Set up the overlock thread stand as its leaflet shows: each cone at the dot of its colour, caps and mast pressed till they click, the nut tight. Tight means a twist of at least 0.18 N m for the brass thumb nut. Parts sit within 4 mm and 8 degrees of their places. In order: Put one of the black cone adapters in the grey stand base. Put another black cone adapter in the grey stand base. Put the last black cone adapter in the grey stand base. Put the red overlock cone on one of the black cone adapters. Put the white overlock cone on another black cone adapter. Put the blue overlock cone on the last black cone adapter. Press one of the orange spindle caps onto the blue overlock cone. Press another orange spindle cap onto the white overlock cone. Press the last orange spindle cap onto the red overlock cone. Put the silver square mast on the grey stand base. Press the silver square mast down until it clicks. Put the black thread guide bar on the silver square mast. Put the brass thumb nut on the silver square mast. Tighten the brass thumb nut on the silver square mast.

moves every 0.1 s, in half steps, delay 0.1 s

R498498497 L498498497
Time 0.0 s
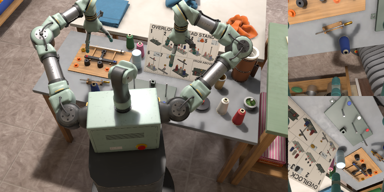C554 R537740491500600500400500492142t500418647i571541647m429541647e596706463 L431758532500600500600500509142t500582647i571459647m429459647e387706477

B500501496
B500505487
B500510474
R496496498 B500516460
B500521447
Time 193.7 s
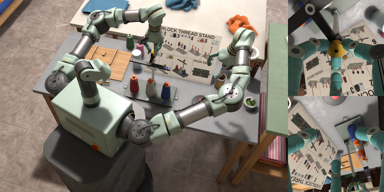C554 R586756479473596512409478466067t500459647i536521647m464521647e579715406 L509758512499600500411500546021t500519647i516490647m484491647e441716518

L496496500499634498500
L496496500499634498500
L496496500502634499500e501484495
L497496499502634499500
L497496499500634500500
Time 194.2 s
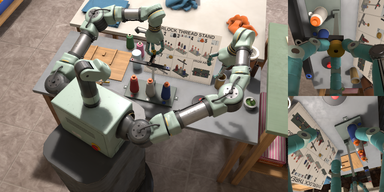C554 R586756479473596512409478466067t500459647i536521647m464521647e579715406 L509758512500600500489500599021t500519646i516489647m484491647e440711517

L496496500500634500500
L498496501500634500500
L497496499500634500500
L498496501500636500500
L498496501499636498500i488511492
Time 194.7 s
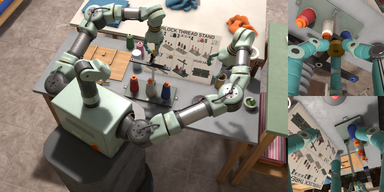C554 R586756479473596512409478466067t500459647i536521647m464521647e579715406 L509758512499600500576501565021t500519646i515489646m484491647e439707516

L498496501499636498500
L497496499499634498500e501496497
L497496499502634499500
L497496499502634499500
L497496499502634499500i489511493
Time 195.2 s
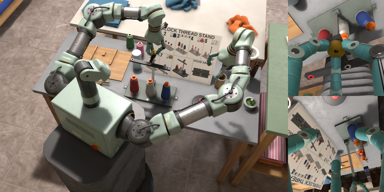C554 R586756479473596512409478466067t500459647i536521647m464521647e579715406 L509758512500600500596500472021t500519646i515490646m484491647e439705515

L497496499500634500500
L497496499500636500500
L497496499500636500500
L499496498500636500500
L499496498500634500500
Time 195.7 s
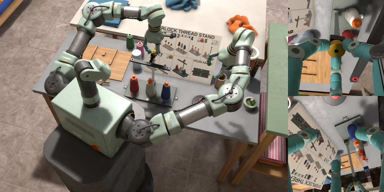C554 R586756479473596512409478466067t500459647i536521647m464521647e579715406 L509758512500600500529500404021t500519646i516490646m484491647e438702514

L499496498500630500500
L497496499499612498500
L497496499500588500500
L496496498500554500500
hold
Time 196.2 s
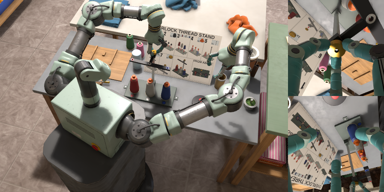C554 R586756479473596512409478466067t500459647i536521647m464521647e579715406 L509758512500600500450500414021t500519647i516491646m484491647e438700513

hold
hold
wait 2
Li490511494
L496494498
hold
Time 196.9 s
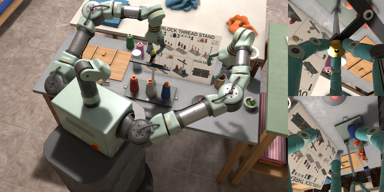C554 R586756479473596512409478466067t500459647i536521647m464521647e579715406 L509758512500600500444500417021t500519646i516491646m485491647e438700513

hold
L496494498500496500500t500494498i494505497m507504497
L496494498500490500500t500499500i499500500m500501500
L496496498500476500500t500502500i501499500m499499500
L498496497499458498500t500503500i502499500m498499500
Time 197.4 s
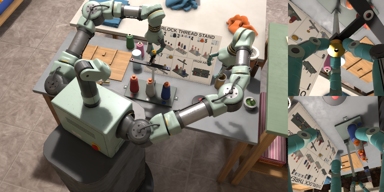C554 R586756479473596512409478466067t500459647i536521647m464521647e579715406 L509758512500600500447500415023t500520647i517490647m484490647e438700513

L496498498499426498500t500504499i503498499m497499499e506514506
L497498499500398500500
L496498500500376500500t500501500m498500499
L497498499500368500500i502499500m497499500
L497498499500366500500m498499500
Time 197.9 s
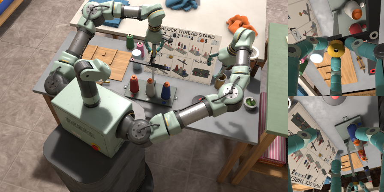C554 R586756479473596512409478466067t500459647i536521647m464521647e579715406 L509758512500600500507500400031t500524646i520488646m480488646e439701513

L496498498500366500500
L497498499500366500500t500501500e508518505
L497498499502366499500
L496498500500366500500
L496498500500366500500
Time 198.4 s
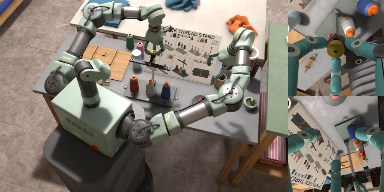C554 R586756479473596512409478466067t500459647i536521647m464521647e579715406 L510758512500600500587500451033t500525647i521488646m479488646e439703514

L496498498500366500500
L496498498500366500500
L496498498500366500500
L497498499500366500500e508522505
L497498499500366500500
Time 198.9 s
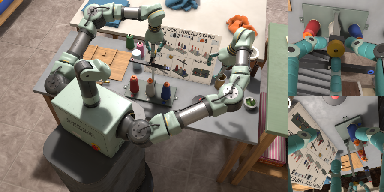C554 R586756479473596512409478466067t500459647i536521647m464521647e579715406 L509758512500600500589500545033t500525647i521488646m479488646e439706515

L497498499500366500500
L496498498500366500500
L496498498500366500500
L497498499500368500500
L497498499500368500500
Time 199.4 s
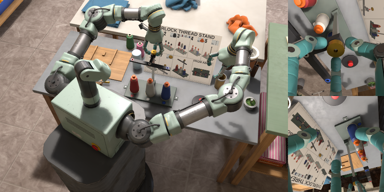C554 R586756479473596512409478466067t500459647i536521647m464521647e579715406 L509758512500600500512500599033t500525647i521488646m479488646e440709517

L497498499500366500500e512526504
L496498498500366500500
L496498498500366500500
L497498499500366500500
L497498499500366500500
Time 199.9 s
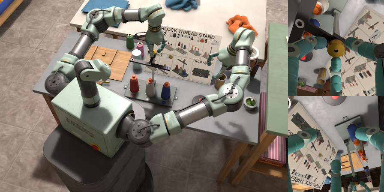C554 R586756479473596512409478466067t500459647i536521647m464521647e579715406 L509758512500600500425500566033t500525647i521488646m479488646e440714518

L497498499500370500500
L496498498500388500500
L496498498500412500500
L497498499500446500500
hold
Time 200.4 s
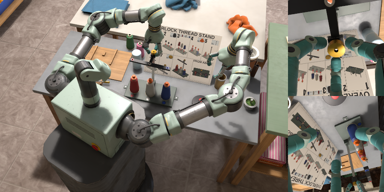C554 R586756479473596512409478466067t500459647i536521647m464521647e579715406 L509758512500600500401500489033t500525647i521488646m479488646e442718518

L497496499
hold
hold
L496498500500504500500t500495500i496502500m504502500
L496498500500512500500
L496498500500526500500t500495500i496502500m504502500
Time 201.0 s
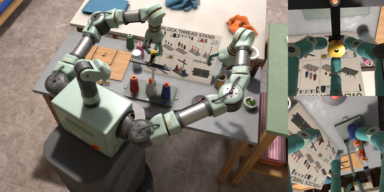C554 R586756479473596512409478466067t500459647i536521647m464521647e579715406 L509758512500600500401500483030t500522647i520488646m480488647e442718518

L497498499500542500500t500495500i496502500m504503500e503502498
L497498499500574500500t500499500i500501500m504503500
L497498499500604500500m502501500
L497498499500626500500t500495497i495504497m505502497
L497498499500632500500t500490496i489506495m509504495
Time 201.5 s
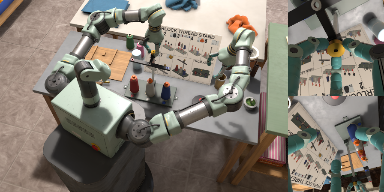C554 R586756479473596512409478466067t500459647i536521647m464521647e579715406 L509758512499600500405500530025t500521647i518489647m483491647e442717518

L496498498499634498500t500489495i487507494m511505494
L496496498499634498500t500490496i487508494m512505494
L496496498499634498500t500489495i487510493m514505493
L496496498500634500500
L496496498500634500500
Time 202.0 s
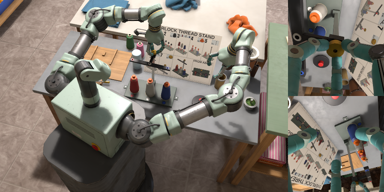C554 R586756479473596512409478466067t500459647i536521647m464521647e579715406 L509758512500600500472500596021t500518646i516489646m484492646e440712517

L496496498500636500500
L496496498500636500500e501488495
L496496500500636500500m515504493
L495496499499634498500
L496496500499634498500
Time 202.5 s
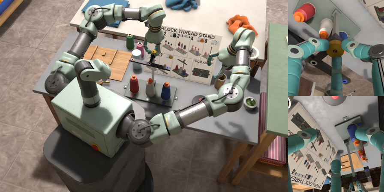C554 R586756479473596512409478466067t500459647i536521647m464521647e579715406 L510758512499600500565501576021t500518646i516489646m484492646e440708516

L496496500499634498500
L496496500502636499500
L496496500502636499500t500490496i488511493m515503493
L496496500502636499500
L497496502500634500500
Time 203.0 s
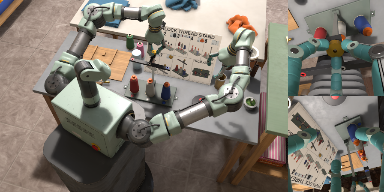C554 R586756479473596512409478466067t500459647i536521647m464521647e579715406 L509758512500600500599500488021t500518646i517490646m484492646e439704515

L497496502500634500500
L497496502500634500500e505498497
L497496502500634500500
L498496501500636500500
L498496501500636500500
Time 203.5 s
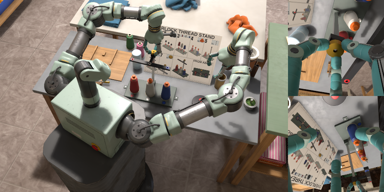C554 R586756479473596512409478466067t500459647i536521647m464521647e579715406 L509758512500600500545500411021t500518646i517490646m484492646e438703514

L498496501499636498500
L498496501499630498500
L498496501501612497500
L500496500502588499500i487509493m515502493
L500494500502554499500
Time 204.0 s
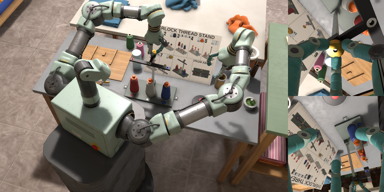C554 R585756479473596512409478466067t500459647i536521647m464521647e579715406 L509758512500600500456500410021t500518647i517490646m484492646e438701513

hold
L500494500500508500500
hold
hold
L499496498
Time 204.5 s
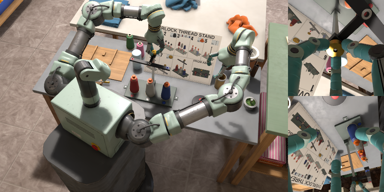C554 R585756479473596512409478466067t500459647i536521647m464521647e579715406 L509758512500600499441499419021t500518647i517490646m485491646e438700513

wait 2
L500494500502496499500t500492497i490507495m511503496
L500494500502488499500t500497499i496502499m504501499
L499496498502474499500t500501500i501500500m499500500
L499496498502456499500t500502500i502499500m498499500
L499496498500424500500t500503499i503498499m497498499
L497496499500396500500t500503499m497498499
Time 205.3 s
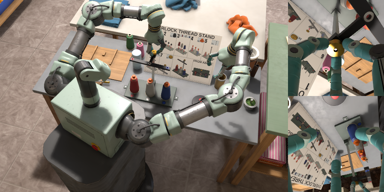C554 R586756479473596512409478466067t500459647i536521647m464521647e579715406 L509758512500600500451500413025t500521647i518490647m483491647e438700513

L497498499500374500500
L497498499502368499500t500502500i501499500e504518507
L497498499502364499500m499499501
L497498499499364498500
L496498498499364498500m499499501
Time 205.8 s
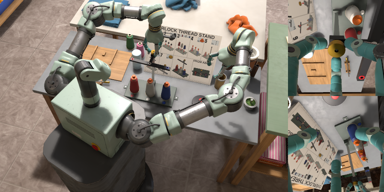C554 R586756479473596512409478466067t500459647i536521647m464521647e579715406 L510758512500600500533500406031t500524646i521488646m480489646e439702514

L496498498500366500500
L495498499500366500500
L496498500500366500500i501500501
L497498499500364500500
L497498499500364500500
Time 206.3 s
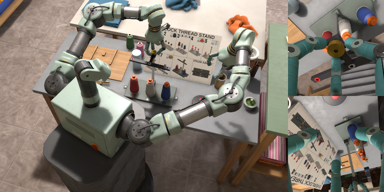C554 R586756479473596512409478466067t500459647i536521647m464521647e579715406 L509758512500600500597500476032t500524646i521488646m479488647e439704515

L496498498500364500500
L496498498500366500500e508522505
L496498498500366500500
L497498499500364500500
L497498499500364500500
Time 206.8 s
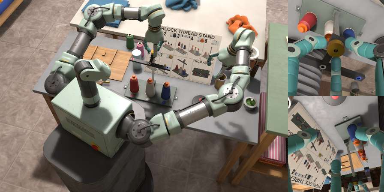C554 R586756479473596512409478466067t500459647i536521647m464521647e579715406 L509758512500600500574500568033t500524646i522488647m479488647e439707516

L497498499500364500500
L496498498500366500500
L497496499500366500500
L496498500500366500500e510526505
L497498499500364500500
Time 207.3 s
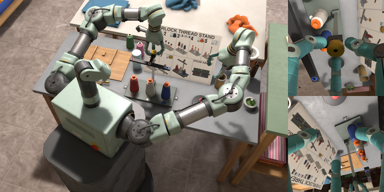C554 R586756479473596512409478466067t500459647i536521647m464521647e579715406 L509758512500600500484500599033t500524646i522488647m479488647e440710517

L496498498500364500500
L496498498500364500500
L496498498500366500500
L497498499500368500500
L497498499500386500500
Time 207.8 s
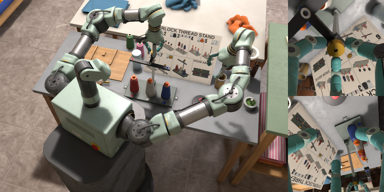C554 R586756479473596512409478466067t500459647i536521647m464521647e579715406 L509758512500600500408500540033t500524646i522488647m479488647e441715518

L497498499500412500500
L496498498500448500500
L496498498500474500500
hold
hold
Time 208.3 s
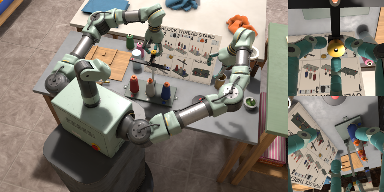C554 R586756479473596512409478466067t500459647i536521647m464521647e579715406 L509758512500600500402500482033t500524646i522488647m479488647e442718518

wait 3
L497498499
hold
hold
L496500500t500496500i495503500m504502500
L497500502
Lt500496500i495503500m505503500
Lt500495500i495503500m505503500
L497498499t500501500i499500499m505503500
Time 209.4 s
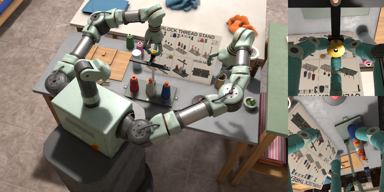C554 R586756479473596512409478466067t500459647i536521647m464521647e579715406 L509758512500600500402500481025t500521647i518490647m482490647e442718518

L497502499t500499499i497501498m501501499
L497506499t500491496i487507493m511506494
L497508499t500483492i478512488m519511488
L497506499t500483492i478512488m520511488
L497506499t500482491i476514486m522512486
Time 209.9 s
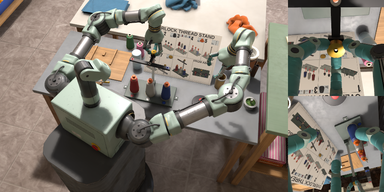C554 R586756479473596512409478466067t500459647i536521647m464521647e579715406 L509759512500600500402500481021t500519646i517491646m485492646e442719519

Lt500480490i474515484m524512485
Lt500479490i473516483m525513484
L497504499500510500500
L497504499500526500500
L497504499500552500500
L497506499500578500500
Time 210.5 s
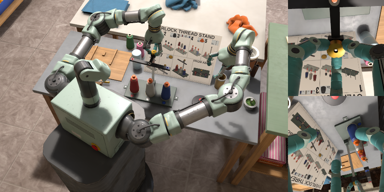C554 R585756479473596512409478466067t500459647i536521647m464521647e579715406 L509759512500600500401500486020t500519646i516490646m485493646e442719519

L497504499500600500500t500480489i475517483m526511483
L497504499500610500500
L496504500500614500500
L496506500500614500500
L496506500500614500500i476519483m528507483
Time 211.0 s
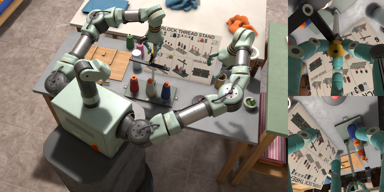C554 R586756479473596512409478466067t500459647i536521647m464521647e579715406 L510759512500600500414500550020t500518646i515489646m484495646e441715518

L497504499500614500500t500481490i477520483m530504483
L497504499500616500500i477522483m532500483
L497504499500616500500t500483491i478523483m533497484
L498504497500616500500i478525482m533493484
L497504495500616500500t500486493m530489487
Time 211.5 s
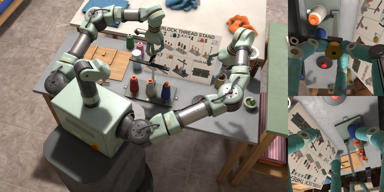C554 R585756479473596512409478466067t500459647i536521647m464521647e579715406 L509759513500600500478500598018t500514644i516486647m485505643e440711517

L497504495500616500500i478529481m529487488
L496502498502616499500i480533480
L497502499502616499500i481537479m526486489
L496504500502616499500t499485492i482540479m525486490
L496504500502616499500m519489492
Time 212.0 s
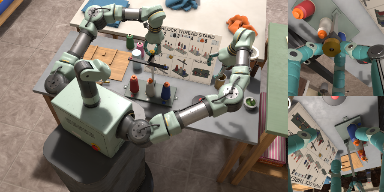C554 R586756479473596512409478466067t500459647i536521647m464521647e579715406 L510760512499600499557501582014t500514644i513481646m493502641e440707516

L496504500501616497500t499482490m517487494
L495500510501614497500t500488493i484516488m511510491
L497504511501614497500t500489494
L501504513501614497500
L502506511502616499500t500490495i489517489m514506491
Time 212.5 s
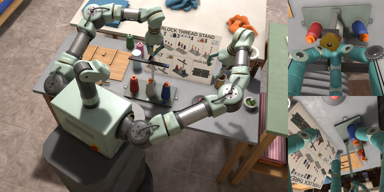C554 R585756478473596512409478466067t500459647i536521647m464521647e579715407 L509760511500600500599501513000t500507641i499490641m498501640e439705515

L501506509500614500500t500489494m516505490
L501506509500610500500t500488493m517505489
L501506509500602500500t500508504i515507510m494490506
L501506509499592498500i516507510
L502508508499580498500i516507510
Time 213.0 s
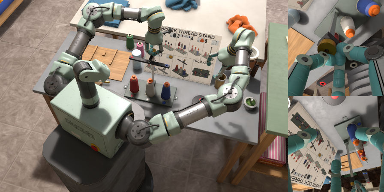C554 R585756478473596512409478466067t500459647i536521647m464521647e579715407 L509760511499600500579500438006t500511644i489490637m493504641e439703514

L503510512502566499500t500497499i516506508m505491501
L503508512502556499500t500488495i508512502m516498494
L503508510502548499500t500480490i500516495m526503486
L503506510501540497500t500477487i496518491m529505482
L503506510501526497500i497517492
